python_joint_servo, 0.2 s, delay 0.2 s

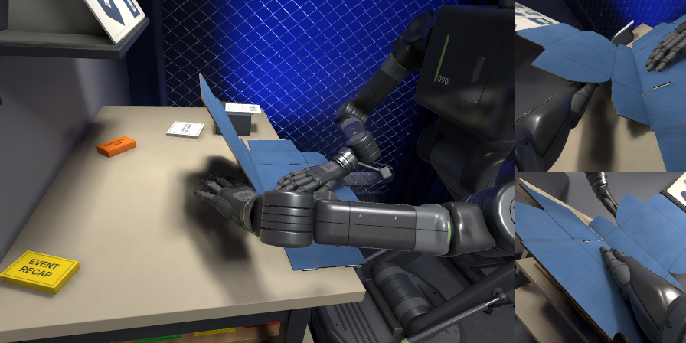R joints 23 23 -69 112 -25 -61 62, 403 28 745, 39 15 -91, 85 31 42, 31, tips 55 104 75, 27 145 95, 4 155 99, -18 146 96, -40 123 84. L joints 55 29 -41 55 101 -65 -72, 608 162 823, 12 -34 -93, -31 88 -36, 30, tips 55 -104 76, 27 -143 97, 5 -153 102, -18 -145 97, -39 -121 88. Torso joints 269. Base. Camera 689 647 1234, -20 -84 -50, -98 19 8
right.servo_j([0.410, 0.395, -1.199, 1.955, -0.431, -1.065, 1.091])
right.gripper.move(0.031)
right.move_thumb(0.055, 0.104, 0.075)
right.move_index(0.027, 0.145, 0.095)
right.move_middle(0.004, 0.155, 0.099)
right.move_ring(-0.018, 0.146, 0.096)
right.move_little(-0.040, 0.123, 0.084)
left.servo_j([0.959, 0.502, -0.709, 0.964, 1.768, -1.130, -1.250])
left.gripper.move(0.030)
left.move_thumb(0.055, -0.104, 0.076)
left.move_index(0.027, -0.143, 0.097)
left.move_middle(0.005, -0.153, 0.102)
left.move_ring(-0.018, -0.145, 0.097)
left.move_little(-0.039, -0.121, 0.088)
torso.move(0.269)
base.move(0.000, 0.000, 0.000)

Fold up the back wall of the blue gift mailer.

right.servo_j([0.421, 0.389, -1.202, 1.934, -0.366, -1.089, 1.065])
right.gripper.move(0.016)
right.move_thumb(0.057, 0.102, 0.076)
right.move_index(0.027, 0.137, 0.103)
right.move_middle(0.003, 0.147, 0.108)
right.move_ring(-0.017, 0.139, 0.104)
right.move_little(-0.039, 0.120, 0.088)
left.servo_j([0.979, 0.616, -0.766, 1.169, 1.824, -1.318, -1.012])
left.gripper.move(0.029)
left.move_thumb(0.057, -0.104, 0.073)
left.move_little(-0.040, -0.123, 0.085)
